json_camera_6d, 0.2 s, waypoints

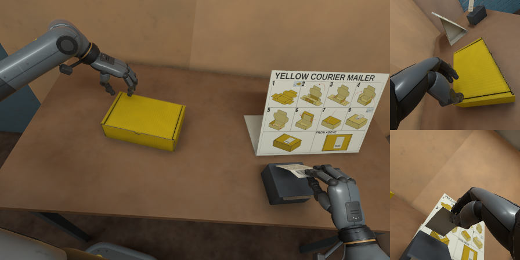R 299 116 549, -16 -35 92, 4 -94 -34, 0, tips 17 40 123, 24 53 124, 6 53 124, -13 49 120. L -250 -131 723, -6 58 81, -99 8 -13, 38, tips 17 -19 123, 26 -74 125, 6 -75 124, -15 -75 121. Base. Camera 654, 11 -59 -80
{"right": {"position": [0.299, 0.116, 0.549], "rotation": [-0.987, 0.022, -0.161, 0.035, -0.938, -0.344], "gripper": 0.000, "thumb": [0.017, 0.040, 0.123], "index": [0.024, 0.053, 0.124], "middle": [0.006, 0.053, 0.124], "ring": [-0.013, 0.049, 0.120]}, "left": {"position": [-0.250, -0.131, 0.723], "rotation": [0.140, 0.810, -0.569, -0.988, 0.077, -0.133], "gripper": 0.038, "thumb": [0.017, -0.019, 0.123], "index": [0.026, -0.074, 0.125], "middle": [0.006, -0.075, 0.124], "ring": [-0.015, -0.075, 0.121]}, "base": [0.000, 0.000, 0.000]}

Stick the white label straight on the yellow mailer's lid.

{"right": {"position": [0.261, 0.096, 0.564], "rotation": [-0.979, 0.038, -0.200, 0.034, -0.937, -0.347], "gripper": 0.000, "thumb": [0.018, 0.048, 0.120], "index": [0.023, 0.047, 0.122], "middle": [0.006, 0.050, 0.123], "ring": [-0.013, 0.049, 0.120]}, "left": {"position": [-0.230, -0.128, 0.728], "rotation": [0.084, 0.812, -0.578, -0.994, 0.032, -0.101], "gripper": 0.038, "thumb": [0.017, -0.019, 0.123], "index": [0.026, -0.074, 0.125], "middle": [0.006, -0.074, 0.124], "ring": [-0.016, -0.076, 0.121]}, "base": [0.000, 0.000, 0.000]}
